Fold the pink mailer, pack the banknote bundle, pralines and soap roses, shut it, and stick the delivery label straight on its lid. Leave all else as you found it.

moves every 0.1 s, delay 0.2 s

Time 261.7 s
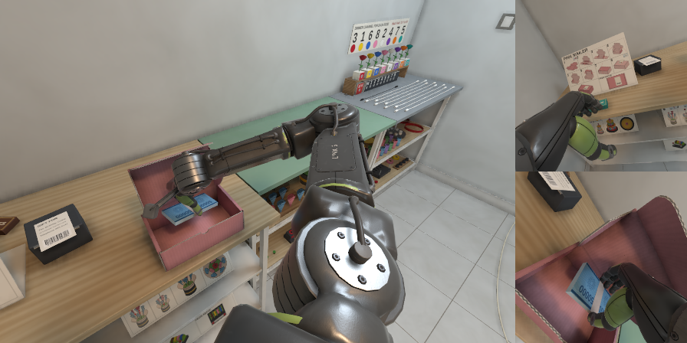C537 R455619368516596521426498568058t514510624i521585625m504581625r488576622l473578609e540555356 L382612234498592539579526444073t515497624i521409625m504409625r487409621l472408608e412548130 E434537

R500498500
hold
hold
hold
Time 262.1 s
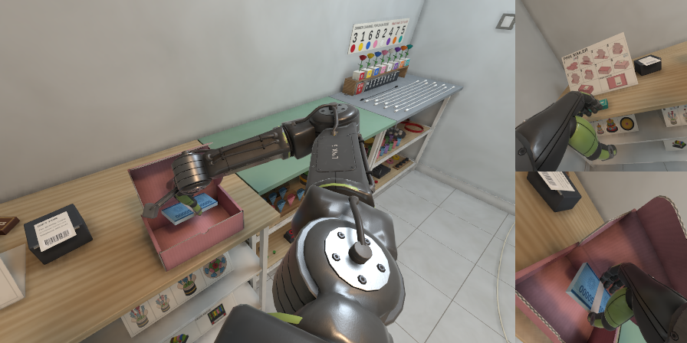C537 R455619369516597521426498567058t514510624i521585625m504581625r488576622l473578609e540555356 L382612234498592539579526444073t515497624i521409625m504409625r487409621l472408608e412548130 E434537

R501509500
R500520500
R500526500
R500527499500500501500
R501527499
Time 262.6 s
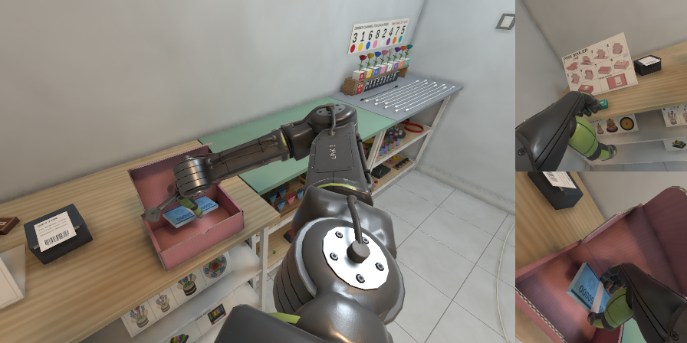C537 R455624369516596521426498567058t514510624i521585625m504581625r488576622l473578609e538555356 L382612234498592539579526444073t515497624i521409625m504409625r487409621l472408608e412548130 E434537

R501525499
R501519499
R501514499
R500512499
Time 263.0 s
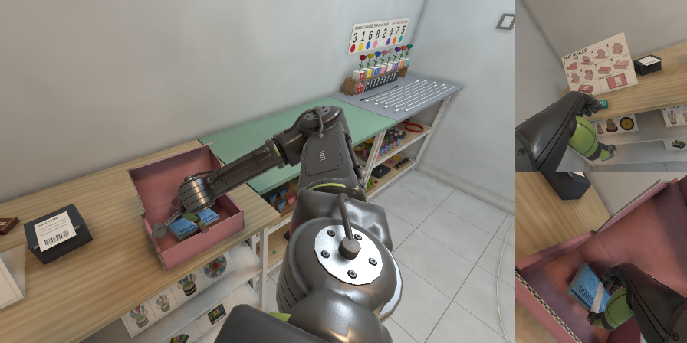C537 R455636369516597521426497568058t514510624i521585625m504581625r488576622l473578609e534557357 L382612234498592539579526444073t515497624i521409625m504409625r487409621l472408608e412548130 E434537

R500511499
R501507500t501524496i499483498m501493499
hold
hold
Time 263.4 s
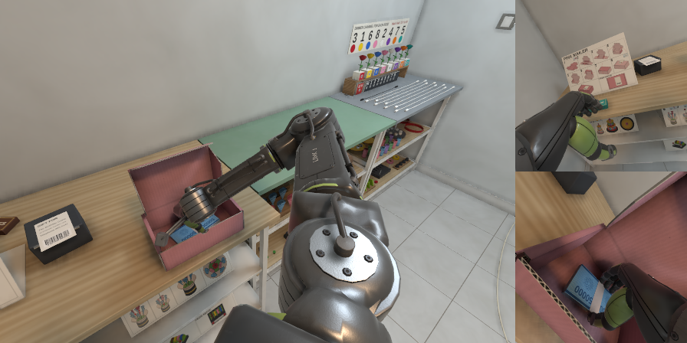C537 R455642369515597521426497567058t514510624i521584625m504581625r488576622l473578609e531558358 L382612234498592539579526444073t515497624i521409625m504409625r487409621l472408608e412548130 E434537

Rt501525496
Rt500519498i499487499m501495500
R502501499t500507500i500496500m500498500
R502499500t500499500i500501500m500501500r500501500l500501500
R502493500t500497500i500503500m500503500r500504500l500504500
R502484499t500495500i500505500m500506500r500506500l500506500
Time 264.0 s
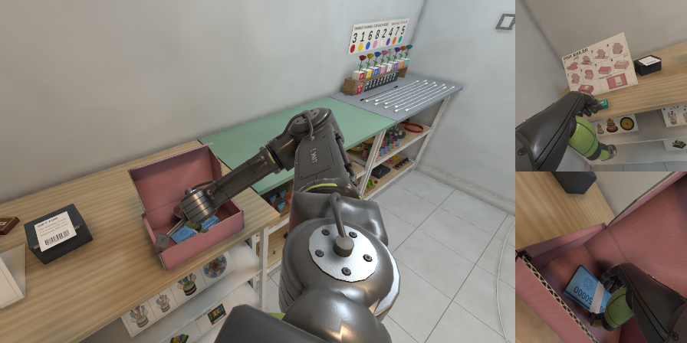C537 R455642369515596522426496567059t514510624i520584625m504581625r488576622l473578609e531558358 L382612234498592539579526444073t515497624i521409625m504409625r487409621l472408608e412548130 E434537

R502476497t501489500i500511500m500512501r500517500l500515498
R504471495t501492500i500507500l500512499
R505465494
R505462494i500499500
